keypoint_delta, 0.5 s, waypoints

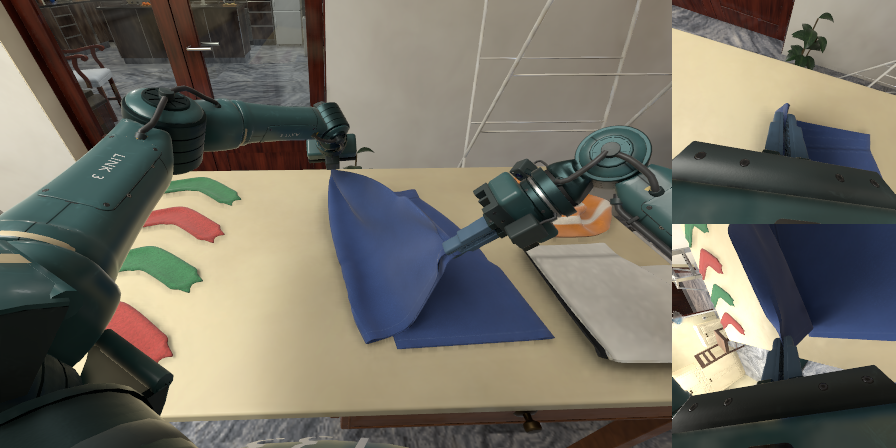R 181 321 324, -65 76 7, 76 65 3, 3. L -8 385 698, 2 78 63, 100 -5 4, 5. Base. Head 29 40. Camera 651, 0 64 76, 100 0 0

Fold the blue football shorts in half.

R471500496503501502496495502 L473500498495499501504499501 B515476503
